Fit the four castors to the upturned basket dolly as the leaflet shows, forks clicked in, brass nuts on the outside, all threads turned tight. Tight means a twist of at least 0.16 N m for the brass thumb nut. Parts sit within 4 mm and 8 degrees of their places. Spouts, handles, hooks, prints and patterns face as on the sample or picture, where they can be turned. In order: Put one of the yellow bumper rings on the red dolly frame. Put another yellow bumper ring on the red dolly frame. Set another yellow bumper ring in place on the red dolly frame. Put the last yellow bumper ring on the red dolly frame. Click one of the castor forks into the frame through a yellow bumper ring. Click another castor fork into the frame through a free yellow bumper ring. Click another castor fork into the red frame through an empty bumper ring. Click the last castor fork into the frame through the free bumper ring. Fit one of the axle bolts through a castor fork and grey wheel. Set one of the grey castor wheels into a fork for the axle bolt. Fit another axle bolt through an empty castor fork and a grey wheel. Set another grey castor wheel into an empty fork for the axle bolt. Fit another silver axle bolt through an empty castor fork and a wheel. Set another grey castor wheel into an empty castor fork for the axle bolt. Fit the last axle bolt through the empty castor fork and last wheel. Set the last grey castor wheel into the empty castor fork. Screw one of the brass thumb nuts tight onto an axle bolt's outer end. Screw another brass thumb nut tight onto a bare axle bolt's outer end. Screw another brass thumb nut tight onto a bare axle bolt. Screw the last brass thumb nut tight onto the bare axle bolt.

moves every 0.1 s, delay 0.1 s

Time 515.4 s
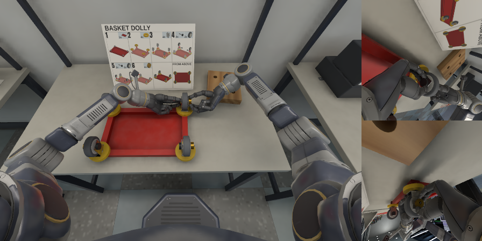C557 R513628357400501499501583444019t514529624i524564625m506563625r490541557l478541552e587596298 L498628356600500501500406466018t516470624i524436625m506437625r490457556l478459551e402602281 E500557

R500500498536499501500t500497500i500502500m500502500e519514475 L500499499470500500500e506481527
R500500499547499501500t499497500i500503500m500503500 L500500499461500500500
R499500500551500501500 L500500500458500499500
R499499499552500501500e505531455 L500500499457500499500e524484532
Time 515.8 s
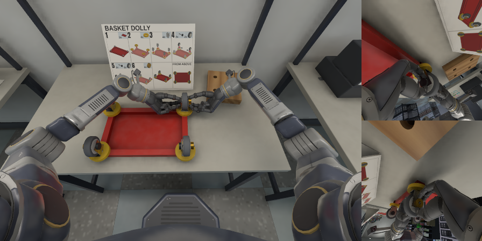C557 R513628356400500498501599486025t515526624i524566625m505565625r490540558l478540553e593602288 L498628357600500501500400504019t514470624i524437625m507437625r490457556l478459551e404596290 E500557

R499499499552500501500 L500500499457500500500
R499499499549500501500t501505500i500497500m501498500r500500508l501499507 L500500499459500500500
R499499499540501500500i500496500e482526464 L500500499466500499500
R499499499528501500500 L500500499477500499500
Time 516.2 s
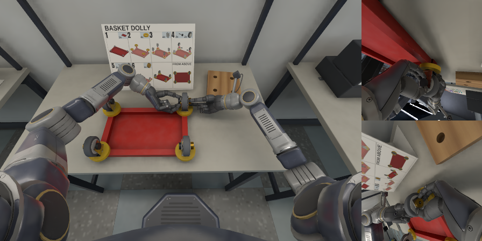C557 R513628357400500498499581559026t514526624i523567625m506566625r490540560l478539554e591617268 L498628357600501502500422563019t514470624i524437625m507437625r490457556l478459551e416590302 E500557

R499500499505500500500t500506499i500499500m500498499r500501501l500501501 L500500499496500500500t503484495
R499500499483500500500t500512497i499496499m500495498r500501498l500501498 L500500499515500500500
R499500499465500500500t500517495i499494498m500493497r500500497l501500497e519476534 L500500499530500500500e473502485
R499500499453500500500i499494498r500500497l501500497 L500500499539500501500
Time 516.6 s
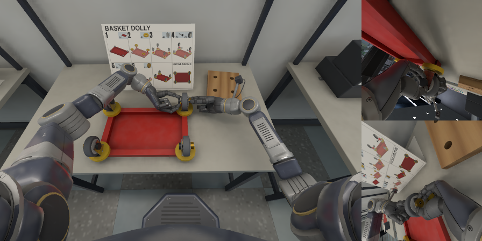C557 R513628357400500499500573568021t515529624i523565625m506565625r490540565l479539559e590619264 L498628357600500501499428570018t515470624i524437625m506437625r490457556l478459551e419590304 E500557

R499500499448500499500t502516495i499492498m499491497r500500497 L500500499543500501500
R499500499448500499500i499493498r500500497l501500498e500465550 L500500499543500500500e475514472
R500500499449500499500t503517495r500500497l500500498 L500500500543500500500
R500500499451500499500l500500498 L500499500541500501500
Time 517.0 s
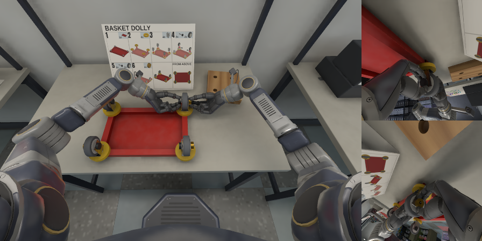C557 R513628357400500499500600501019t514529624i523564625m506564625r490540561l479539556e595605284 L498628357600500501500401516018t516470624i524437625m506437625r490457556l478459551e406594293 E500557

R500500499459500500500r500501497l500500498 L500499500534499501500e492517475
R500499499470500500500 L500499500525499500500
R500499499484500500500l500501498 L500498499514499500500
Rt502512497i500496499m500495498r499501498
